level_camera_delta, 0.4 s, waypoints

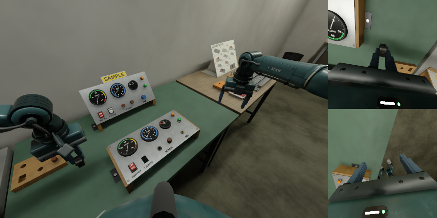R 333 363 478, 0 100 -1, 92 0 -39, 94. L -292 385 205, 0 100 1, -78 0 -62, 17. Base. Head 0 40. Camera 529, 0 64 77, 100 0 0

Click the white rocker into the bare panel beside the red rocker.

R500500500 L646488519500499499483 B500500500
